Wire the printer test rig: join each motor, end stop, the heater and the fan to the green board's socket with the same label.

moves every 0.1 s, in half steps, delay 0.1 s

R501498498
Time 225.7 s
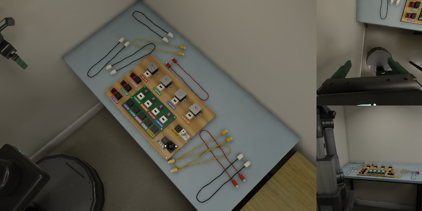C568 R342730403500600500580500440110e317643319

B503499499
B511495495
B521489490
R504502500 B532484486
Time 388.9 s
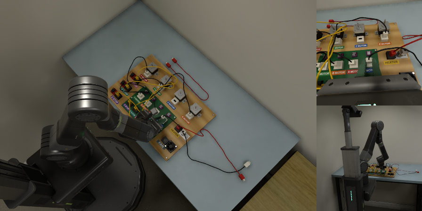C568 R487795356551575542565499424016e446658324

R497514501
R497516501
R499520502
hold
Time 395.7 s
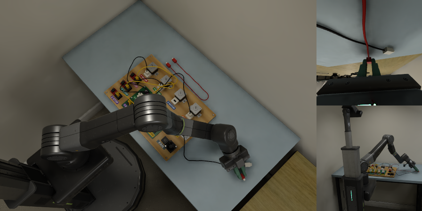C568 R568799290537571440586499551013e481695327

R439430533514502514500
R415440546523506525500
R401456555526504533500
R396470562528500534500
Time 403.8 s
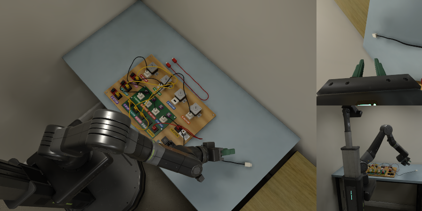C568 R556778312586549517448580530031e457667305

R531506484542542507500
R529508485543540505500
R527510484543540505500
R526510486541540504500
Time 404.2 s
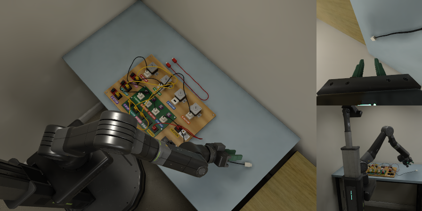C568 R563780308586550506460562568031e461671305

R522512487540540506500
R520512486543540505500
R519512488544540503500
R517514489543540505500
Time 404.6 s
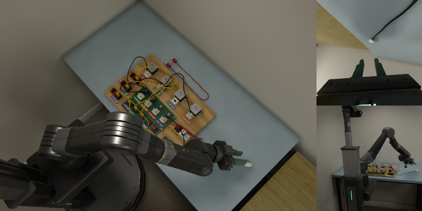C568 R569783306584554496482534592031e465674305

R516516491543540505500
R516520491539538504500
R516536491528526504500
R518548492516514504500e529536502
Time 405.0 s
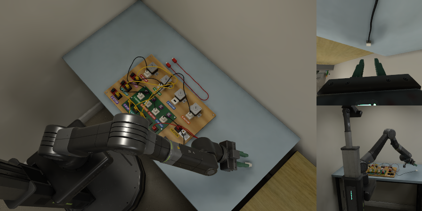C568 R573788304580559490509504599031e468678306

R511548493e529532508
R505534498501500503500e517526511
R498516499
hold
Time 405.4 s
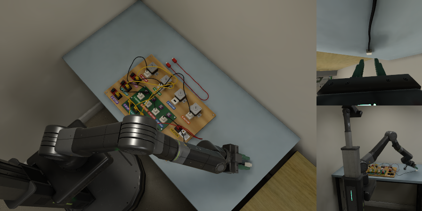C568 R576797303578561490513500599031e474685307

hold
R497498501
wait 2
R499512502500502500500e508508518
R501524503500504500500e516516531
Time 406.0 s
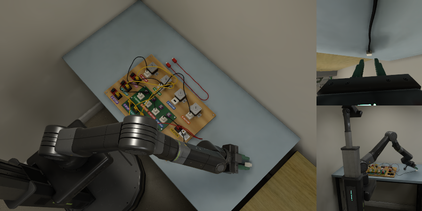C568 R575798303578562490513500599031e474685307

R506524502498504499500e516518531
R503518499498504499500e514516520
R500514500e510512512
hold
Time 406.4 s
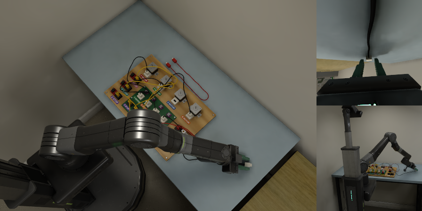C568 R577803303578562488515500599031e477689312

hold
R497498501
R497498501500500500469
hold
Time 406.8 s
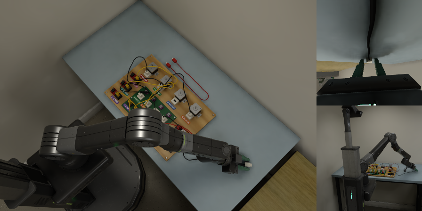C568 R577804303578562488515501599031e477689313

hold
hold
hold
hold
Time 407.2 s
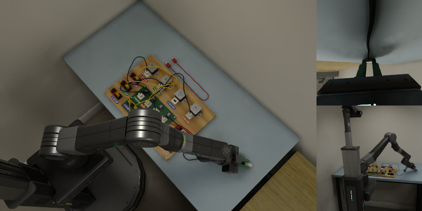C568 R577804303578562488515501599016e477689313

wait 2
R497478501499500497500
R495458502497496497500
R492452505484486496500
R489458507470478500500
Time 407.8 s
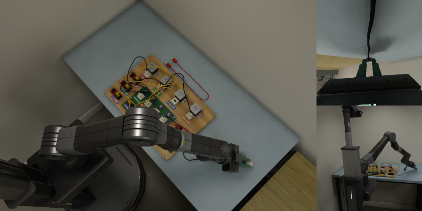C568 R576798303579560488513503599016e475686313

R487458512461470501500
R481458517456466503500
R477460521454466502500
R473464526456466503500
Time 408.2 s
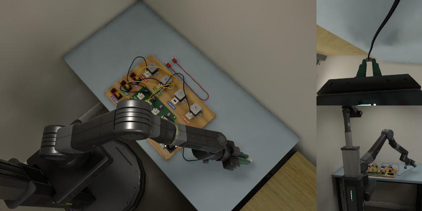C568 R574790306581558489490532594016e471680317

R467468531456464505500
R464470536456464505500
R458474540457464506500
R454478543459462506500
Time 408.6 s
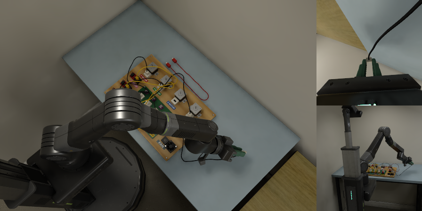C568 R567783313582557492465560573016e465673322

R452480544460460505500
R451482548460460505500
R447486551460460505500
R447488553461460503500
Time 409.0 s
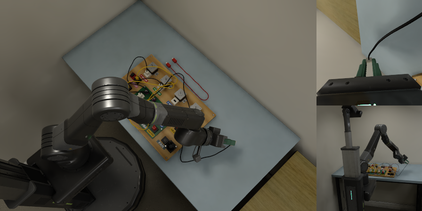C568 R557779323581559498446575538016e458667327

R445488557463460503500
R443490558463458503500
R441492555463456501500
R443494556463456501500
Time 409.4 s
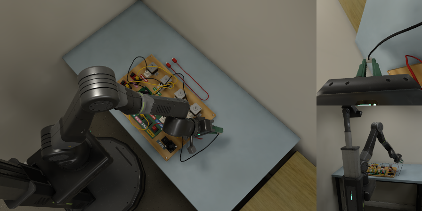C568 R545777335579561506439579497016e450662333

R443498558464456500500
R443498558466456500500
R443500558467456498500
R443500556467454498500
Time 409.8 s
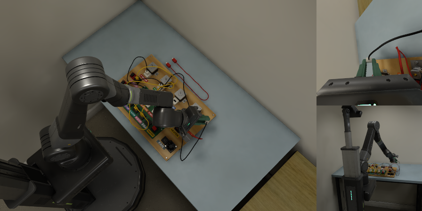C568 R533777348575564515447573456016e443658338

R446502555467454497500
R447504551467454497500
R448506549469454497500
R450506550470452495500
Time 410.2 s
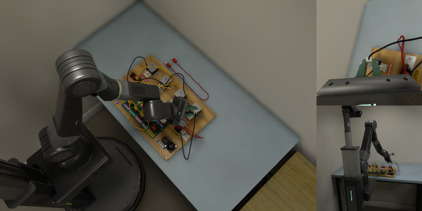C568 R521778359570567524470558424016e438656342

R453510547470452493500
R454512543470452493500
R458514540470452493500
R461514537471452492500
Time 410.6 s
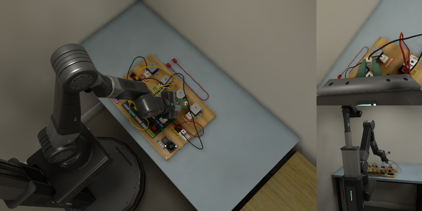C568 R511781369563571532503539408016e435655346

R464518534472452490500
R467520531472452490500
R472522524472452490500
R476524519474452490500
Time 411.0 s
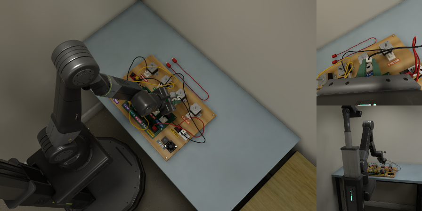C568 R504785376555574538539517410016e435656350

R483524513477458492500
R488522509481468493500
R492524504488482498500
R493526502493492502500
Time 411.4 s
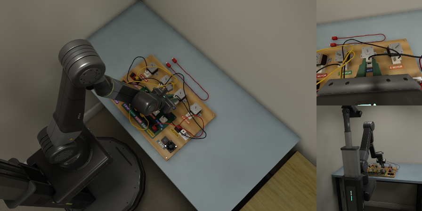C568 R501790378549577540563501423016e438659352

R496518501
hold
hold
hold
R501502498
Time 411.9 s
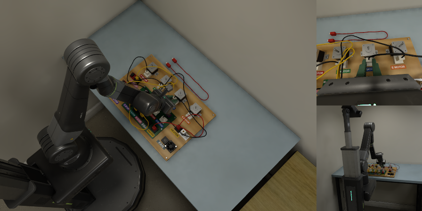C568 R501793379547579540565500424016e441661354

R501504498
R501506498
R498508499
R498510499
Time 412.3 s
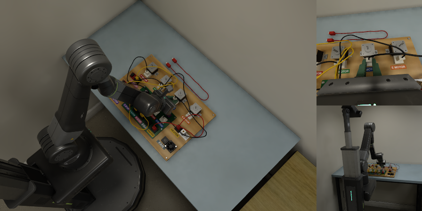C568 R501795378547579540565500424016e442662354

R500512500
R500518500499498502500
R500522500
R500520500
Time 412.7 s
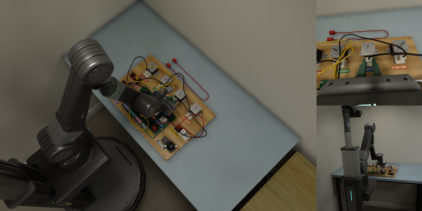C568 R501796378547578541566500424016e444663355

R500518500
R500516500497502503500
hold
R500512500
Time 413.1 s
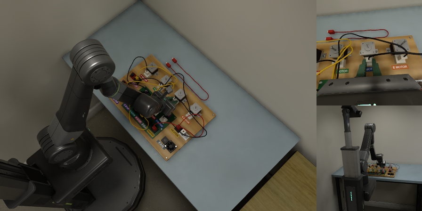C568 R501797378547578540565500424016e444664355

R500510500
R500502500
R500496500
R500494500
hold
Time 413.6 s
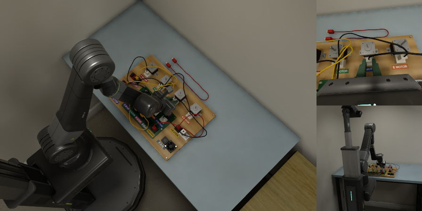C568 R501797379546579540565500424016e444664355

hold
R498498499500500500500
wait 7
R498498499500500500514
hold
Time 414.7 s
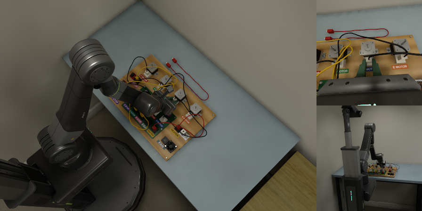C568 R501797379546580539565500424016e444663355

hold
hold
R498494499501500498500
R494474498503500497500
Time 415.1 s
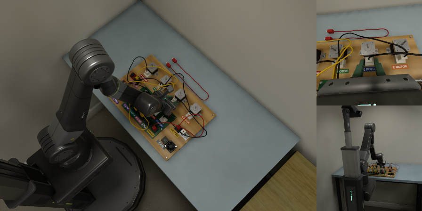C568 R501797379546580539565500424030e444663355

R492450497504500495500
R489428500499502496500
R487416512494504500500
R487412540490504505500
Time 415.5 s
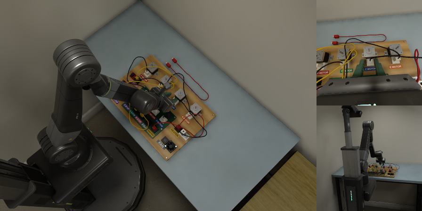C568 R499785379548578539564499423030e436657351

R490420567490502509500
R492440591489498513500
R494464604488496515500
R495486613487496519500
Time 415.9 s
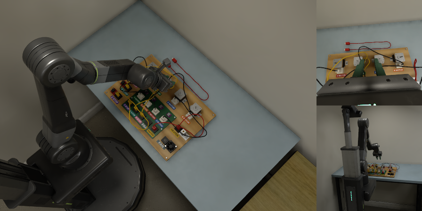C568 R498770395543585532564497423030e420650348

R497504612486496520500
R497526607485498524500
R495544600481500529500
R495568583477504534500
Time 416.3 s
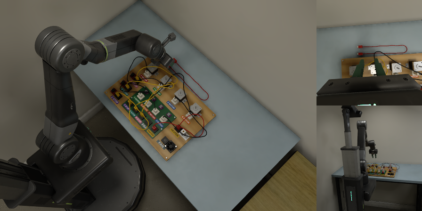C568 R497773419527594522566499425030e423656362

R494584562474506535500
R494584534476506530500
R493572512483504524500
R496554501490502516500
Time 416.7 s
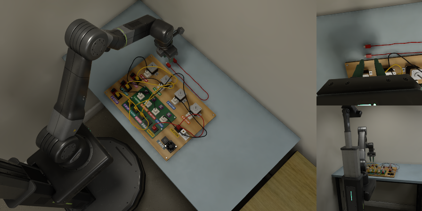C568 R496790430505600504563500422030e435673381

R499536497495500507500
R499516497
R499504497
hold
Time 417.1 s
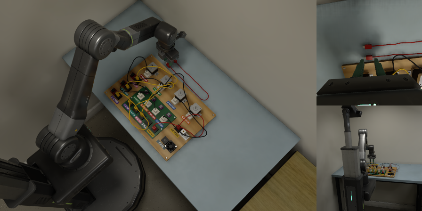C568 R495797430499600500562501422030e439680385

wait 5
R501510498
R501522498501502498500
R500526500
R498520499
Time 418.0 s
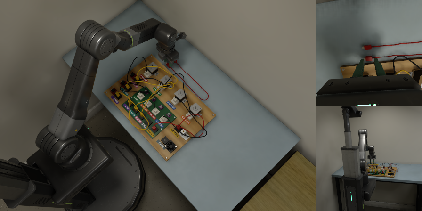C568 R496800430500600501562500422030e440681386

R499516497
R499512497
hold
R498500499
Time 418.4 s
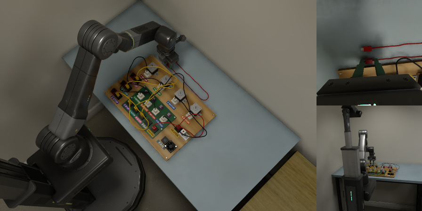C568 R496804430500600501562500421030e441683387

R498498499500500500470
hold
hold
hold
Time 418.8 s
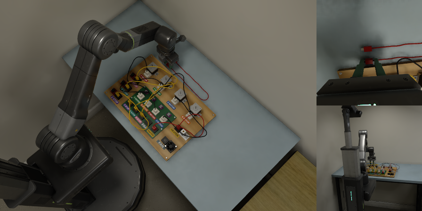C568 R495804430500600500562500421030e441683388

hold
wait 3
R503484503501500498500
R509470510501502498500
R521466525500510500500
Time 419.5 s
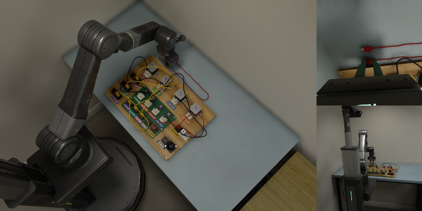C568 R496803431501600501562500421021e440683387

R532474540500518500500
R540488549500526500500
R543500552500528500500
R539514546500524500500
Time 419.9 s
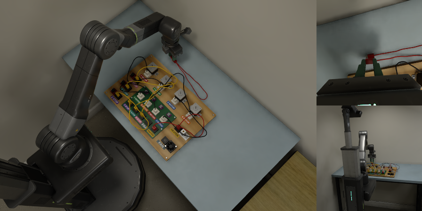C568 R502797439501600500551500414021e442687390

R529522536500518500500
R518524521500510500500
R509522510500504500510
hold
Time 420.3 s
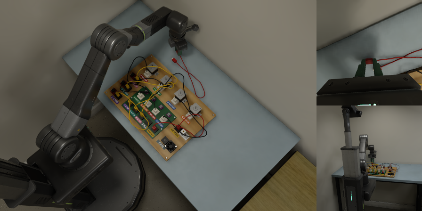C568 R509802447500600499539499408021e446698395

R500502500
hold
hold
hold
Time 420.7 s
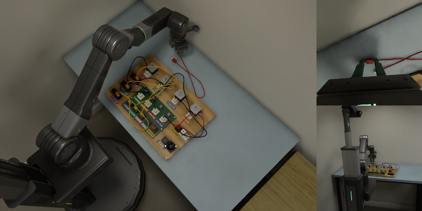C568 R509803448500600499539499408031e447700396

R499484497504504499500
R498468499508508501500
R498458499512520507500
R497460501517532511500
R498462499520538516500
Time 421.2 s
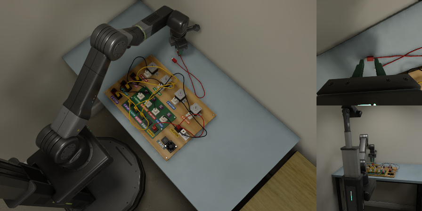C568 R509798448499600505531505405031e447695393

R498464499523542519497
R500468500522544521500
R501472496520544522500
R499480496518544526500
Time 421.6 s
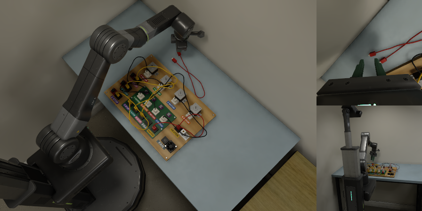C568 R509791448490597522499522403028e449689386

R498484493518544528500
R500490494516544527500
R500496494515542529500
R500500494512540530500
